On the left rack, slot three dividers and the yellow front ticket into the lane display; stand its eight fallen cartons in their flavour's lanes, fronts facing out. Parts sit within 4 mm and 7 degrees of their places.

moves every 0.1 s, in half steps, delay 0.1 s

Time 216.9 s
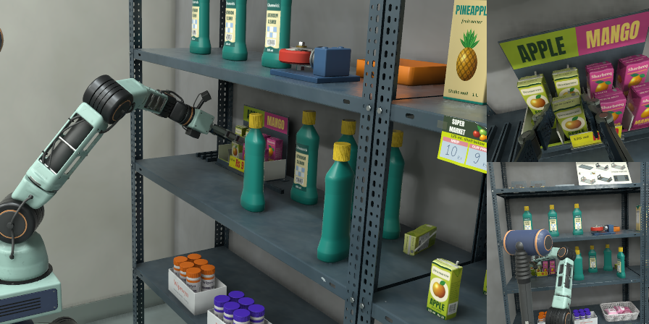C515 R497605734576546546554493416046e424557617

R500502500500500500504
hold
hold
hold
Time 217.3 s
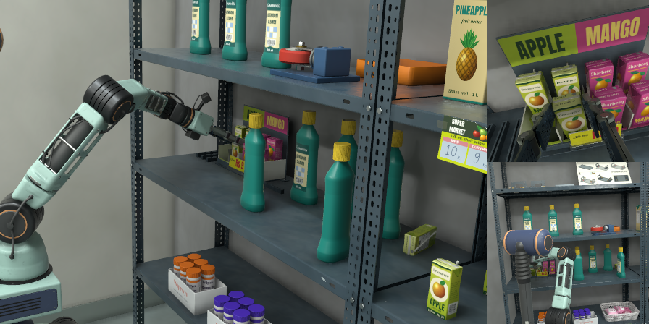C515 R497606734576546546554493416050e424557618

hold
hold
R498484500
R494468498e494494494
R490462492
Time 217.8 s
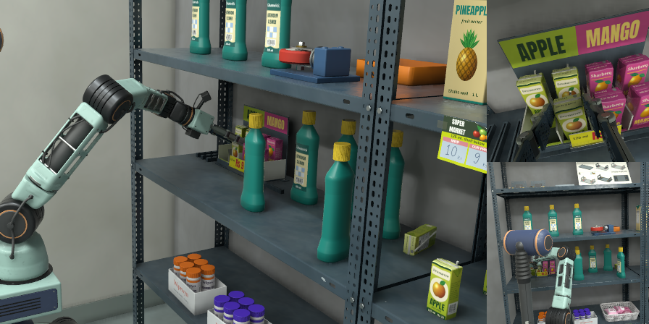C515 R496601733576546546555493416050e423557617

R489466483
R484472465502500500500
R479478441502500502500
R482484415e441462433
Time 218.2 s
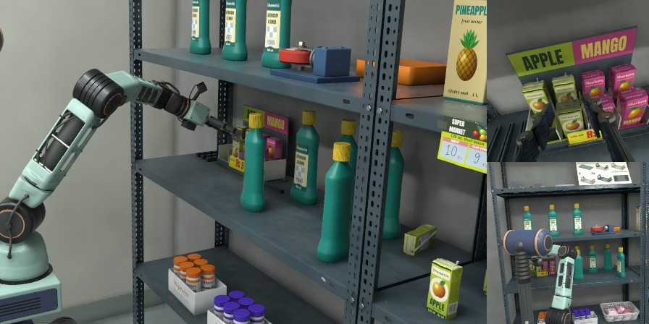C515 R493596726576546546554494416050e416551610

R483488401500500504500e425462428
R487496401e413464440
R488500407500500504500e439482433
R493500406e478504413
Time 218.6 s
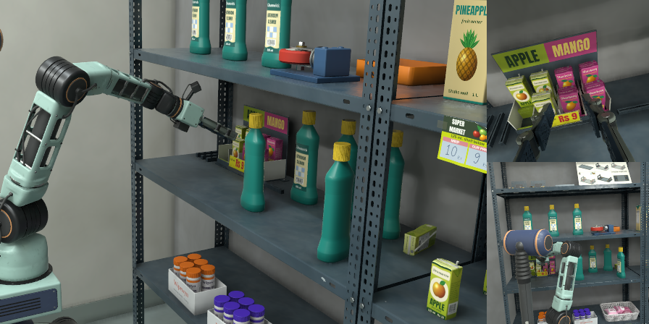C515 R490596703575548546555495416050e400544595

R493498394500502504504e495520392
R491496389
R491496389500500504508
R491496387
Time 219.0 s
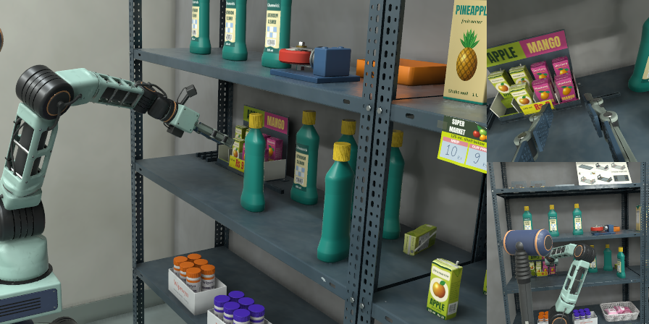C515 R488595679574550546555497416058e399550571

R491498391498500504504
R491498389
R491498389500502504503
R491500387500502504500
